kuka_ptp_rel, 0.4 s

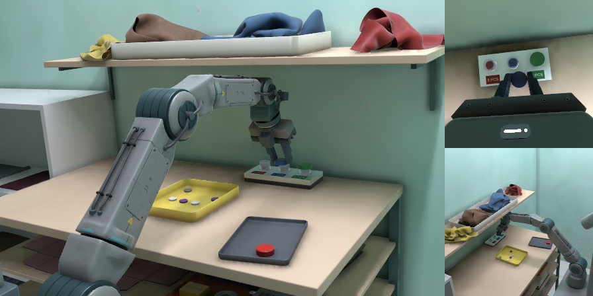R joints 2 39 0 59 0 53 0, 787 -32 79, 49 -2 -87, -5 -100 0, 35. Torso joints 279. Base. Camera -459 -610 451, 83 51 -24, 51 -86 -6

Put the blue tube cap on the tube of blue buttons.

PTP_REL {A1 -0.64, A2 8.11, A3 0.36, A4 -13.79, A5 -0.03, A6 5.46, A7 -0.32}
GRIP(33.5)
